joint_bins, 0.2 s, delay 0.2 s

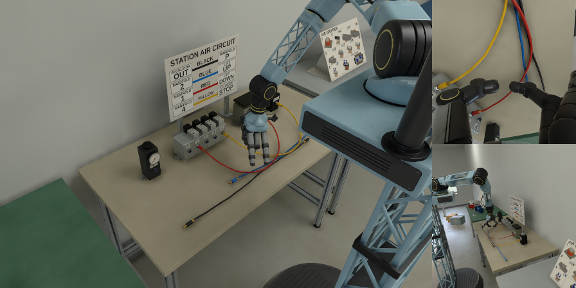R joints 43 82 39 118 -113 32 -73, 546 4 93, 5 15 -99, -91 41 2, 18, tips 0 -21 157, 30 125 156, 0 20 160, -30 125 157. Torso joints 905. Base. Camera -213 828 1008, 59 -50 -63, -65 -76 0

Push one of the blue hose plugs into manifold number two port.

113 131 126 129 124 126 116 30 128 128 128 128 128 128 128 128 128 128 128 128 128 128 128 128
